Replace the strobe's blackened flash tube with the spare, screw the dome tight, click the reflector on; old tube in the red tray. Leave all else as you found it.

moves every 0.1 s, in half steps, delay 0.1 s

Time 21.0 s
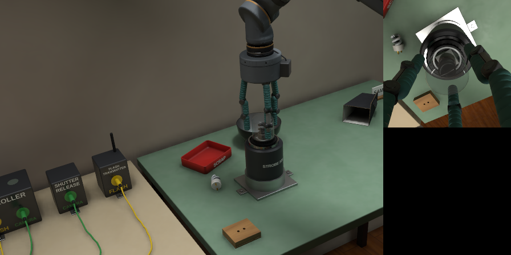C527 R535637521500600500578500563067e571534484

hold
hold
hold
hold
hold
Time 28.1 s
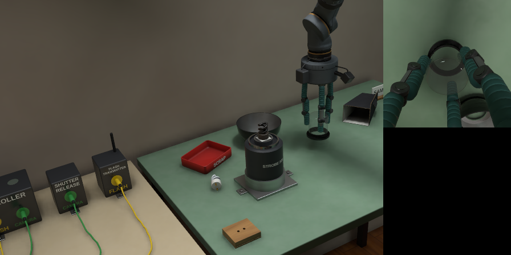C527 R582662563500600499491499400053e598541533

R498526501
R498516501
R498510501
R500506500
hold
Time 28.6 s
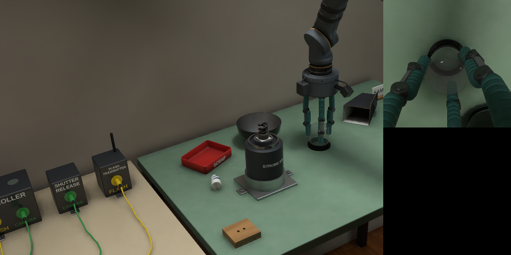C527 R582670564500600500488500401053e597547536

R499506498
hold
hold
R499506498500500500515
hold
hold
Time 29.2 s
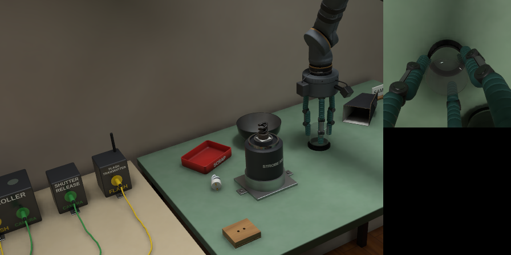C527 R582671564500600500488500401058e597547536

hold
hold
hold
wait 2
R500488500
R500474500
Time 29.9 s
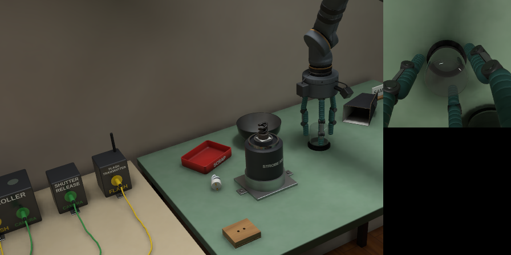C527 R582671564500600500488500401068e597547536

R500452500
R499436498499508503473
R489434487496542508500
R480444475493578511500
R471454467489598512500
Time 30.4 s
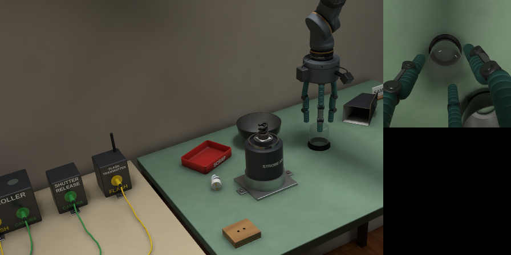C527 R581658563497600500475499403062e600537532

R470462465485602513500
R471466467483602514500
R473468469481602512500
R471470467476600512500
R471472467474600510500
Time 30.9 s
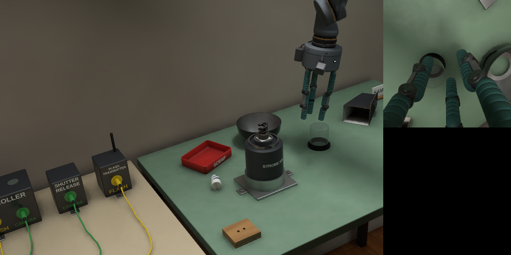C527 R574647554483598496408483464041e602528525

R471472467469600510500
R471472467467598508500
R471472467464598507500
R470474465463596508500
R471474467458596507500
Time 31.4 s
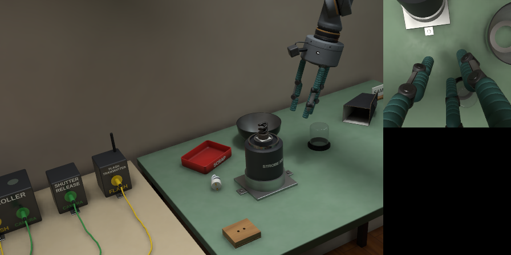C527 R567640546470595492415477548041e604523519

R471474467456594506500
R471474467453592504500
R470476465449590504500
R470476465446590502500
R471476467444588501500
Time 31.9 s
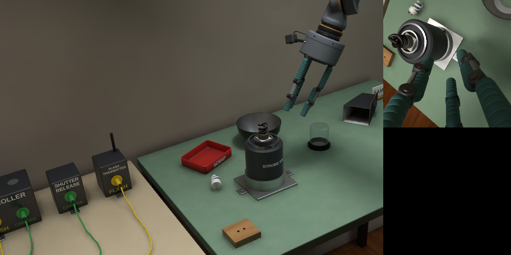C527 R559633537455589488487507599041e605519514

R470478465442586502500
R468478466439584500500
R469482468441578500500
R472486471443570499500
R476492478456552499500
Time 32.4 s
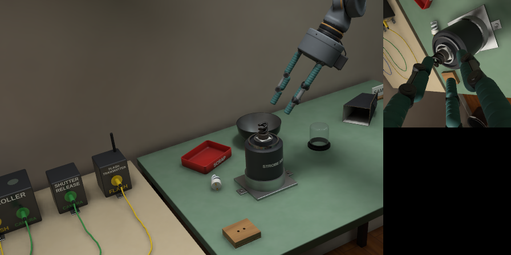C527 R550627527441579483562557554041e605518511

R483498486473532500500
R491502492487516500500
R497502497496504499500
R500500500
hold
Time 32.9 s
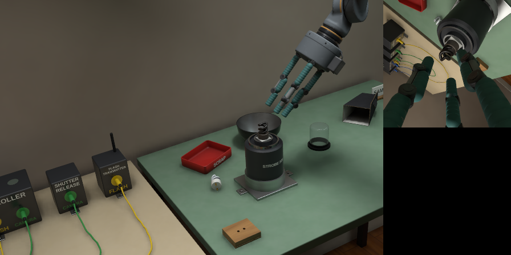C527 R546626523437576482573565520041e603518511

hold
hold
R495510497
R486520496
R477532495
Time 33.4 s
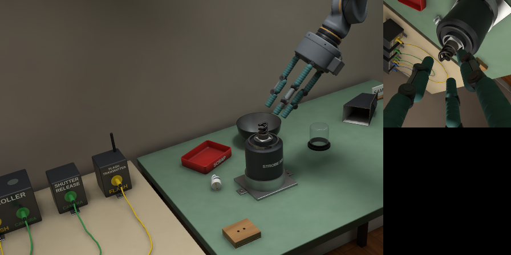C527 R545627523437576482573566521041e603519511

R474540491
R477538493
R482530495
R489520497
R493510498
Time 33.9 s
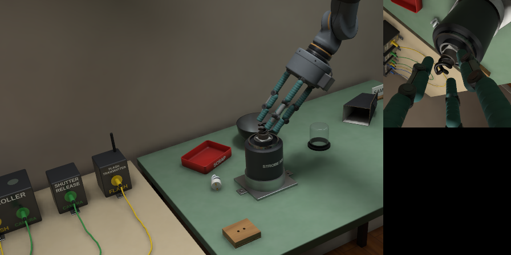C527 R539636522437576482573566521041e596526514

R496504499
hold
hold
R500500500500500500479
hold
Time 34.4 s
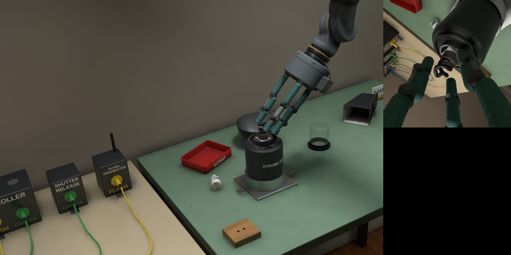C527 R538637521437576482573566521041e595527515

hold
hold
R502500499
hold
hold
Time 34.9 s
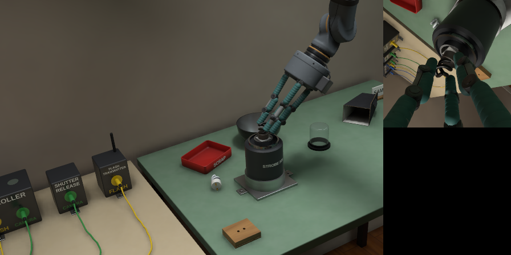C527 R538637521437575482572566521030e595527515

hold
hold
hold
hold
hold
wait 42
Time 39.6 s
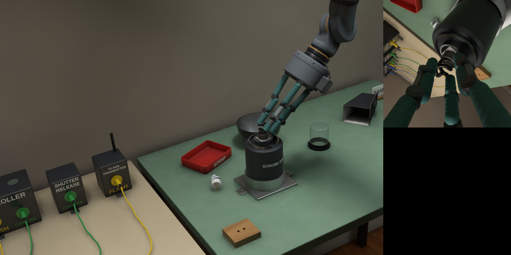C527 R538637521437575482572566521029e595527515

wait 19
R502498499
R502496499
R502490499
R502484499
R502478499
R504474501
R500474500
